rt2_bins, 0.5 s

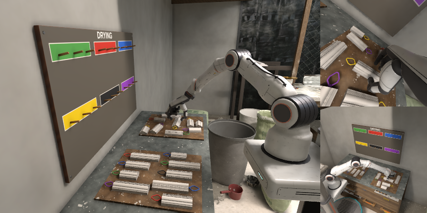R 504 -602 821, 0 0 -100, 99 -14 0, 35, tips 21 28 163, 22 106 164, 9 62 106, -14 57 94, -30 55 85. Base. Camera 490 741 1382, 9 -94 -32, -100 -9 -1

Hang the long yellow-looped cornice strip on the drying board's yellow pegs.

0 128 128 110 129 127 129 189 128 128 128 128 128 128 128 128 128 128 128 128 128 128 128 128 128 128
